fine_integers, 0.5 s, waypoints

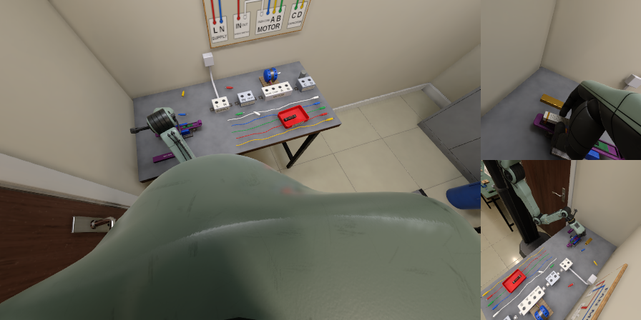R 610 216 861, 7 23 -97, 100 -4 6, 4, tips 22 38 129, 24 69 131, 8 53 81, -13 49 73. Base. Camera 86 -16 1512, 38 -11 -92, -27 -96 0
61021,21557,86064,-21596,-20867,-3239,384,2197,3815,12853,2424,6922,13109,781,5296,8145,-1334,4928,7263,0,0,0

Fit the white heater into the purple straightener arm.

60995,21477,85331,-21816,-20739,-3224,0,2234,4079,12742,2452,6605,12974,779,5306,8169,-1337,4926,7273,9,0,1
